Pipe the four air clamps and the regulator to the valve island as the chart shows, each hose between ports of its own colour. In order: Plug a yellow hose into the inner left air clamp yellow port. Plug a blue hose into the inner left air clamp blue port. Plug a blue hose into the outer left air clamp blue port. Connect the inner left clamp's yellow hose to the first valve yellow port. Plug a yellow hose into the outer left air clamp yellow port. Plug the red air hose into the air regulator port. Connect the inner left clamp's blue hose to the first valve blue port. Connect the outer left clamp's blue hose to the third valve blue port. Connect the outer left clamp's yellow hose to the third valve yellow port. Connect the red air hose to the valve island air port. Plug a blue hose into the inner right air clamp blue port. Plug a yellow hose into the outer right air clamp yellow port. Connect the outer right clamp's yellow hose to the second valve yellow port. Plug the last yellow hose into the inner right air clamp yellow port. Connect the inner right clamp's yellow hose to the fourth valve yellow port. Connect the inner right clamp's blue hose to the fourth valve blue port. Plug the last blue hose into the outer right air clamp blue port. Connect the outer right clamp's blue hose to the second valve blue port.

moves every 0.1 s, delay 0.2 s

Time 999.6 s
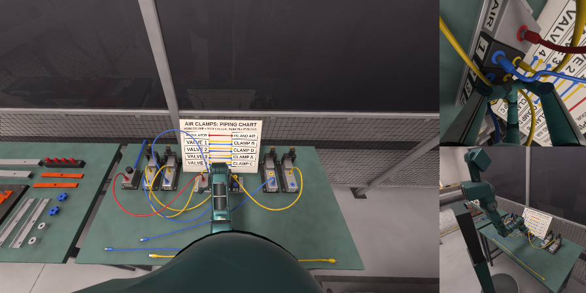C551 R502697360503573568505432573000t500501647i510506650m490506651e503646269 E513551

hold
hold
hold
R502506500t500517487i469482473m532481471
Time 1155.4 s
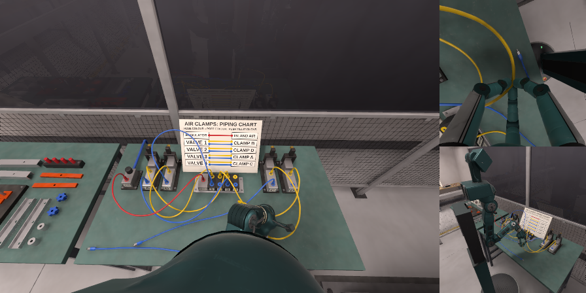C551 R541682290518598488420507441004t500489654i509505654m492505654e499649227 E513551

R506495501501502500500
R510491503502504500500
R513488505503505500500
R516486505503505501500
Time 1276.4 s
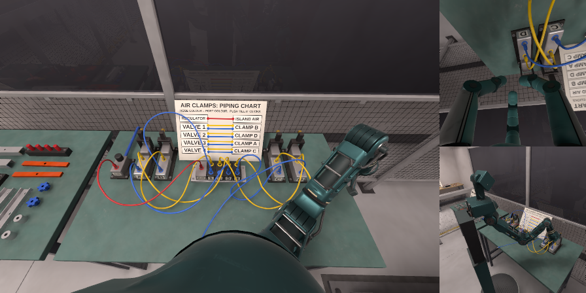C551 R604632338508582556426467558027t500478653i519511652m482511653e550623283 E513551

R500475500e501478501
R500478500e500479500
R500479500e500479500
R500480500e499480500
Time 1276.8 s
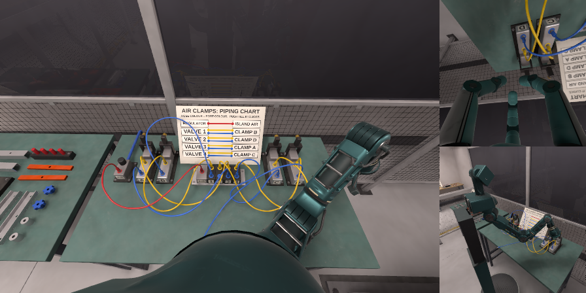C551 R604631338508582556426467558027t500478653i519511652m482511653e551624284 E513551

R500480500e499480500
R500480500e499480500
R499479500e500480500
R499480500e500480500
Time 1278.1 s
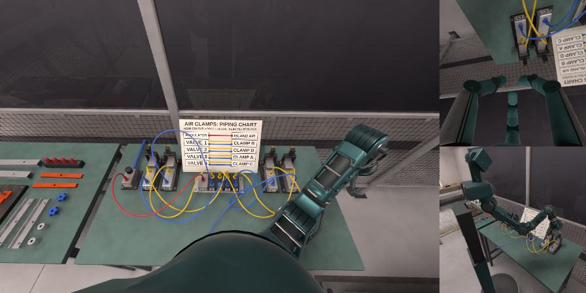C551 R604632338508582556426467558027t500478653i519511652m482511653e550623283 E513551

R478513490499489498500
R469519487498484497500
R460524483498480497500
R455526480497478497500
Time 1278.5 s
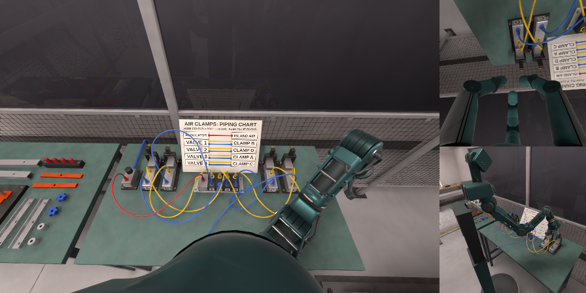C551 R595638334501583555416470546027t500478653i519511652m482511653e544630278 E513551

R452527479496477497500
R451526479496476498500
R451524478496477499500
R452523477495477499500
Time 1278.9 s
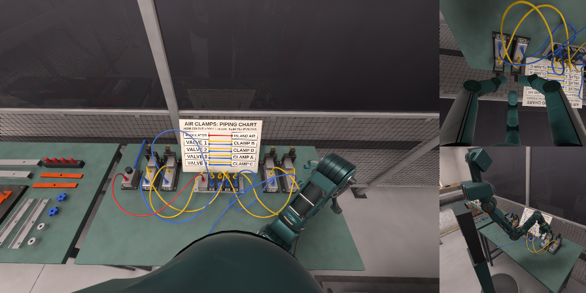C551 R574649325487586549404476517027t500478653i519511652m482511653e531642267 E513551

R451522477494477500500
R450521478493477500500
R450520478493478501500
R450520477493478501500
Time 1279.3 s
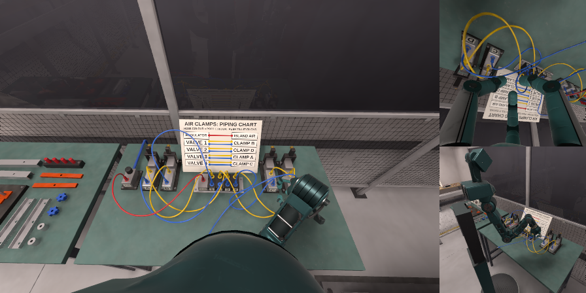C551 R552659315474590535404478486027t500478653i519511652m482511653e517648257 E513551

R450519477493477501500
R450519477493477502500
R450519477493477503500
R450519477492477503500
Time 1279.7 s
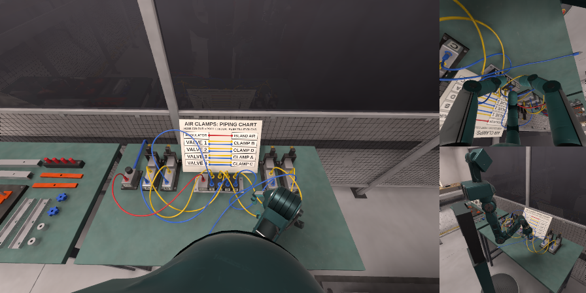C551 R530668305465592514414474457027t500478653i519511652m482511653e506650246 E513551

R450520478492476502500
R450522479492476502500
R450524479492476503500
R451524480493476504500
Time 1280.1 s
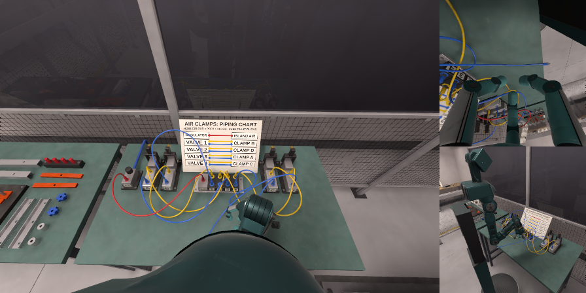C551 R511675295461592493431466436027t500478653i519511652m482511653e501650234 E513551

R456523483494478503500
R463520486495482503500
R473515490496487502500
R483509494497492502500
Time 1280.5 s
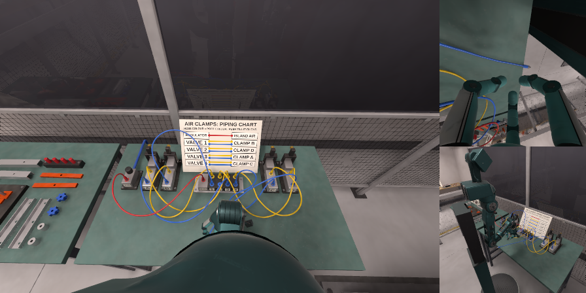C551 R489686286465588468461456420027t500478653i519511652m482511653e504649228 E513551

R492504498
hold
hold
hold
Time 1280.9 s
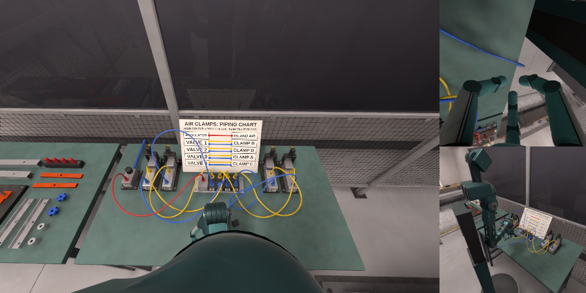C551 R485689284467587463467453418027t500478653i519511652m482511653e505649228 E513551

hold
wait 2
R498501500500495499500
R495503499500490497500
R492506497501483495500
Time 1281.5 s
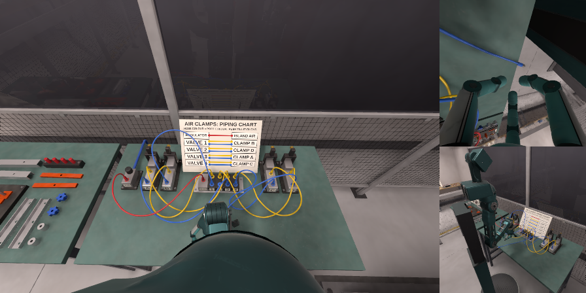C551 R485689284467587463468453418027t500478653i519511652m482511653e505649228 E513551

R490509495502477494500
R489511491504472494500
R489513487507470495500
R490515484511470497500
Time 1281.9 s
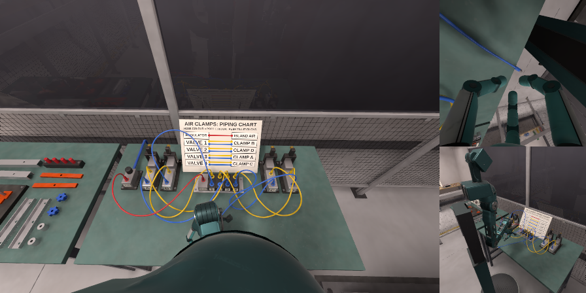C551 R482692282485590458489456411027t500478653i519511652m482511653e508649229 E513551

R491515482513470499500
R492515480515471501500
R492515479515471503500
R493515480514470503500
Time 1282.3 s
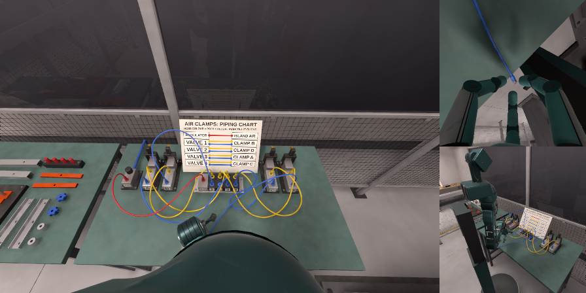C551 R478698276507596472529471409027t500478653i519511652m482511653e519646221 E513551

R494515481514471504500
R495514482512473504500
R497511484510475504500
R498508489507481503500
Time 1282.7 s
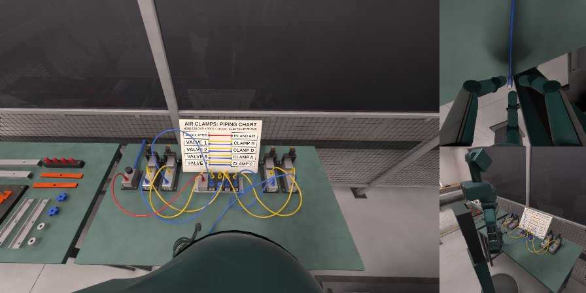C551 R475705268510599497567491426027t500478653i519511652m482511653e538640221 E513551

R499506493504488502500
R498503496502495502500
hold
R500500499500500500500
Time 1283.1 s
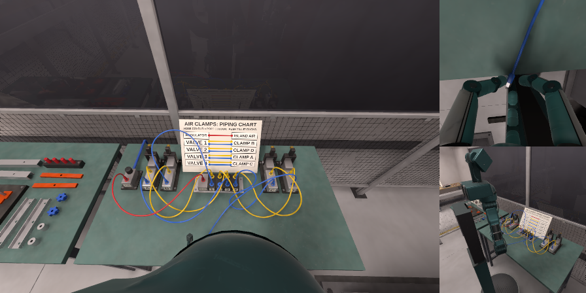C551 R474708264506599509584500445027t500478653i519511652m482511653e545638224 E513551

hold
hold
hold
hold
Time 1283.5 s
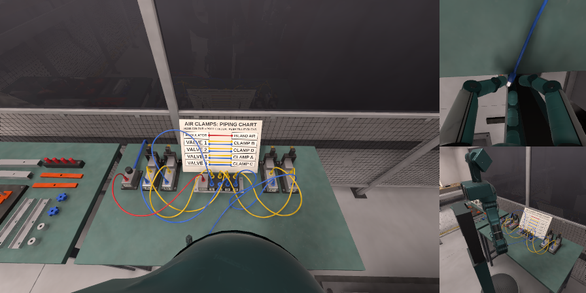C551 R474708264506599509584500445027t500478653i519511652m482511653e545638225 E513551

hold
R501504501
R501508501499499501500
R502512501
R502514500499499501500
R501512500
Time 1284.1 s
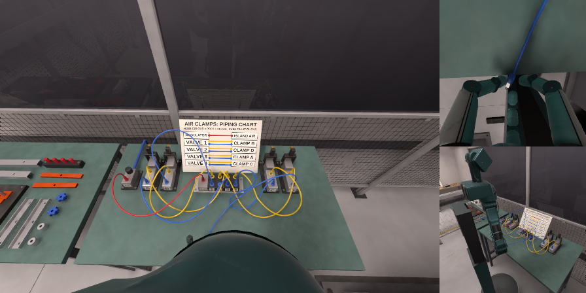C551 R474710264505600508584500446027t500478653i519511652m482511653e544638222 E513551

R500507500
hold
hold
R501502500
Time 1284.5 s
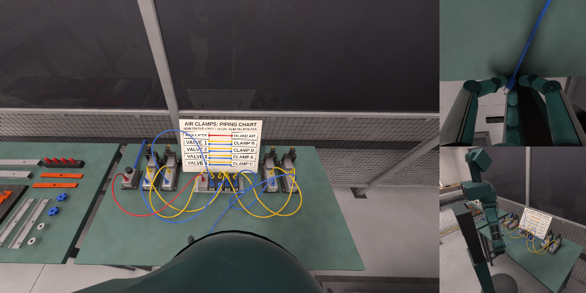C551 R474714264504600508584501446026t500480652i519511652m482511653e543638221 E513551

Rm501499500
Rt500503501i496498500m505497500
hold
R501502499499500499500t500504500i496498500m505497499
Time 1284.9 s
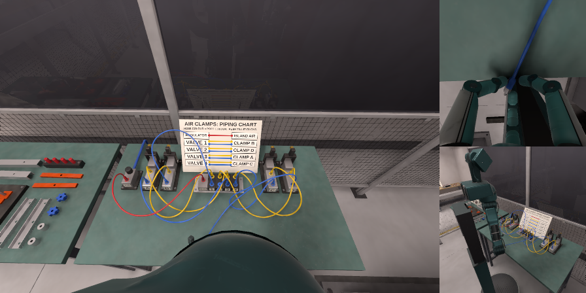C551 R474714264504600508584501446025t500480652i519511652m482510653e543638221 E513551

Rt500500499i496498500m506497499
Rt500499500i496498500m501499500
Ri496498500
Ri495497500
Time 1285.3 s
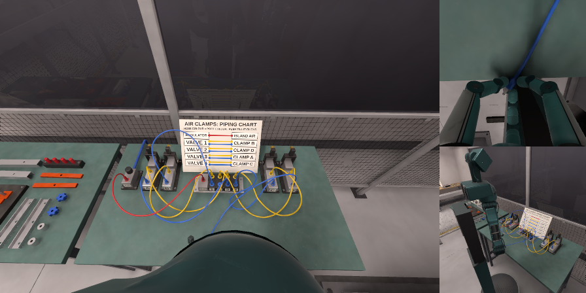C551 R474714264504600507584501446016t500482652i514508653m487507653e543638220 E513551

Rt500507497i490494495m511493494
R501502500t500519490i476486483m526485482
Rt500530481i467481469m536479469
Rt500532480i466480467m533481468
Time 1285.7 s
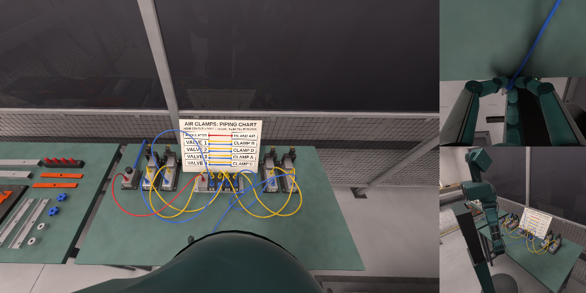C551 R474714264504600507584501446008t500482652i509505651m493504650e543638220 E513551

Ri468482469m531482471
Ri469482470m530483472
hold
hold
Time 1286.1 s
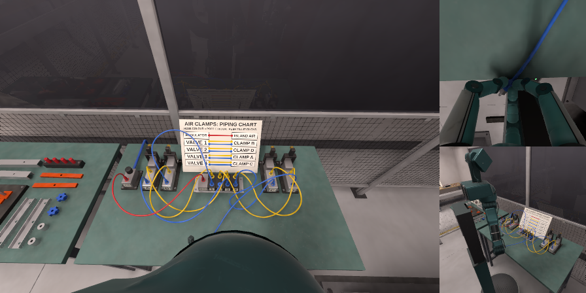C551 R474714264504600507584501446004t500482652i507504649m496503648e543638220 E513551

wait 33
R501500501500501499500
R500498502500502499500
R496495506500505500500t500530481i471483473m528484475
R491493509499508501500t500525486i477486481m522487482
R484494512498511501500t500524487i478487483m521488484
R478497515498512501500
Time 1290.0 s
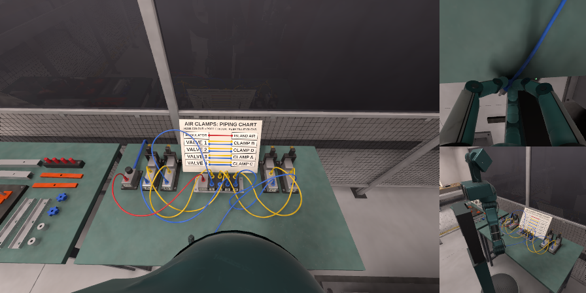C551 R473713266504600507581500442005t500482652i507504649m496503648e540639221 E513551

R474498517498513501500t500524487
R473499518498514501500
R474499519499514502500
R476500520499513502500
